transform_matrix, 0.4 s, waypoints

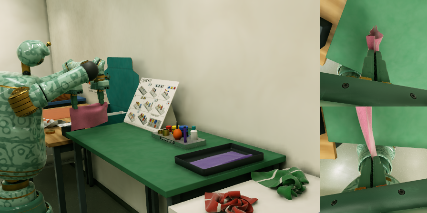R 327 116 1016, 1 1 -100, 52 -86 0, 2. L 480 200 1016, 1 0 -100, 53 -85 1, 2. Base. Camera 195 -1875 1336, 29 94 -17, 95 -30 -5
right matrix: 0.856 0.517 0.006 0.327 0.517 -0.856 0.008 0.116 0.009 -0.004 -1.000 1.016; gripper: 0.002
left matrix: 0.850 0.528 0.009 0.480 0.528 -0.850 -0.002 0.200 0.007 0.006 -1.000 1.016; gripper: 0.002
base: 0.000 0.000 0.000

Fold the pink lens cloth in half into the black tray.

right matrix: 0.856 0.517 0.006 0.326 0.517 -0.856 0.008 0.117 0.009 -0.004 -1.000 1.016; gripper: 0.000
left matrix: 0.849 0.528 0.009 0.480 0.528 -0.849 -0.002 0.200 0.007 0.006 -1.000 1.016; gripper: 0.000
base: 0.011 -0.025 -0.028
